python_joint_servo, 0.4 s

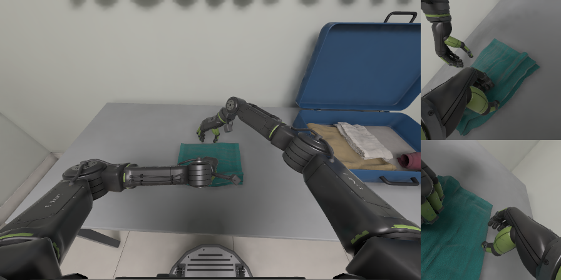R joints 69 8 -73 45 96 -61 -55, 594 9 816, -1 1 -100, 17 98 1, 42, tips 15 19 124, 21 75 125, 4 75 125, -13 76 122, -28 78 110. L joints 57 23 -88 112 21 -83 78, 416 -5 785, 0 1 -100, -98 21 1, 35, tips 15 -22 124, 21 -71 125, 4 -72 125, -13 -72 122, -28 -75 110. Torso joints 395. Base. Head 0 48. Camera 103 0 1362, 67 0 -74, 0 -100 0
right.servo_j([1.208, 0.148, -1.266, 0.778, 1.679, -1.061, -0.963])
right.gripper.move(0.042)
right.move_thumb(0.015, 0.019, 0.124)
right.move_index(0.021, 0.075, 0.125)
right.move_middle(0.004, 0.075, 0.125)
right.move_ring(-0.013, 0.076, 0.122)
right.move_little(-0.028, 0.078, 0.110)
left.servo_j([0.987, 0.395, -1.540, 1.955, 0.370, -1.449, 1.363])
left.gripper.move(0.035)
left.move_thumb(0.015, -0.022, 0.124)
left.move_index(0.021, -0.071, 0.125)
left.move_middle(0.004, -0.072, 0.125)
left.move_ring(-0.013, -0.072, 0.122)
left.move_little(-0.028, -0.075, 0.110)
torso.move(0.395)
base.move(0.000, 0.000, 0.000)
head.move(0.000, 0.837)

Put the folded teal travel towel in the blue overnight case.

right.servo_j([1.208, 0.147, -1.266, 0.776, 1.679, -1.062, -0.964])
right.move_thumb(0.015, 0.018, 0.124)
left.servo_j([0.977, 0.395, -1.545, 1.944, 0.358, -1.436, 1.363])
left.move_thumb(0.015, -0.023, 0.124)
left.move_index(0.021, -0.072, 0.125)
left.move_ring(-0.013, -0.073, 0.122)
left.move_little(-0.028, -0.074, 0.110)
